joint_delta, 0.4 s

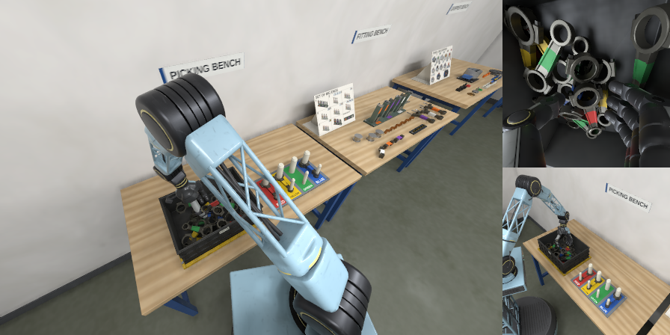R joints -45 44 -5 102 -6 51 31, 525 357 865, -13 -31 -94, 95 22 -21, 74, tips 0 -50 176, 30 48 178, 0 47 178, -30 47 178. Torso joints 518. Base. Camera 19 191 1669, 67 -10 -74, -15 -99 0

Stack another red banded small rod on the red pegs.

R500511501503500486501501t500499500i500500500m500500500r500500500 B500500500
